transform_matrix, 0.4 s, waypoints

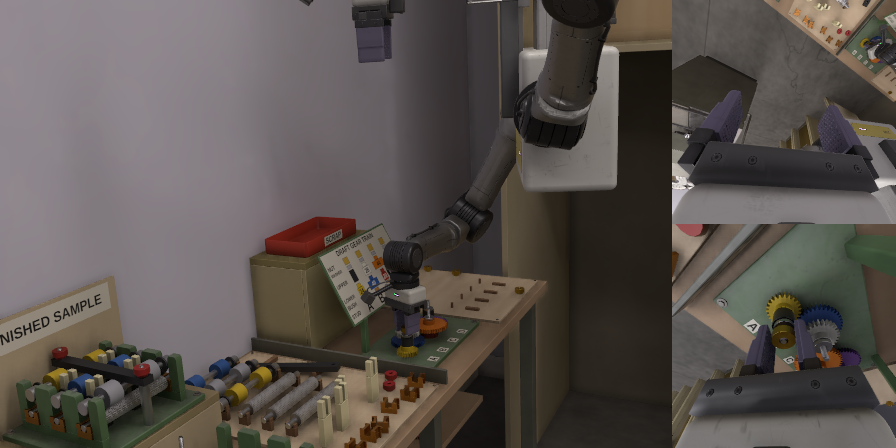R 352 -44 77, -1 0 -100, 73 -69 0, 27. L 327 461 729, 0 0 -100, 0 -100 0, 94. Base. Camera 173 1678 756, 18 -95 -23, -98 -17 -7
right matrix: 0.688 0.726 -0.006 0.352 0.726 -0.688 -0.003 -0.044 -0.006 -0.002 -1.000 0.077; gripper: 0.027
left matrix: 1.000 0.000 -0.001 0.327 0.000 -1.000 -0.002 0.461 -0.001 0.002 -1.000 0.729; gripper: 0.094
base: 0.000 0.000 0.000

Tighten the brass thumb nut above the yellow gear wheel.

right matrix: 0.994 -0.105 -0.003 0.353 -0.105 -0.994 0.000 -0.043 -0.003 0.000 -1.000 0.078; gripper: 0.000
left matrix: 1.000 0.001 0.000 0.327 0.001 -1.000 -0.001 0.461 0.000 0.001 -1.000 0.729
